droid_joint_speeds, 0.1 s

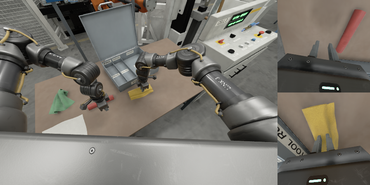R joints 83 -6 -116 63 -64 4 46, 549 -11 851, 0 0 -100, -90 -43 0, 15. L joints 94 31 -119 135 -68 -17 132, 355 224 926, 0 0 -100, 84 54 0, 30. Torso joints 810. Base. Head 2 58. Camera 119 3 1492, 53 2 -85, 4 -100 0

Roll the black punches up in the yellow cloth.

[-0.02, -0.02, -0.02, -0.08, 0.02, 0.02, -0.04, 0.89, 0.00, 0.00, 0.00, 0.00, 0.00, 0.00, -0.01, 0.73, 0.000, 0.000, 0.000, 0.00, 0.00, 0.00]
